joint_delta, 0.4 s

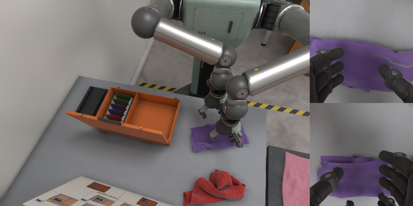R joints 115 2 -106 99 -70 22 66, 455 63 87, 0 2 -100, -52 85 1, 53, tips 0 -36 145, 23 35 147, 0 35 147, -23 34 147. L joints 114 23 -117 97 -70 20 -79, 545 121 62, -1 0 -100, 48 -88 -1, 53, tips 0 36 145, 23 -34 147, 0 -35 147, -23 -34 146. Torso joints 591. Base. Camera 959 26 896, -51 -23 -83, -29 95 -9

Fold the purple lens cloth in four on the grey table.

R474492507496503481568501t500500500i500500500m500500500r500500500 L463470484469520481468501t500500500i500500500m500500500r500500500 B500500500
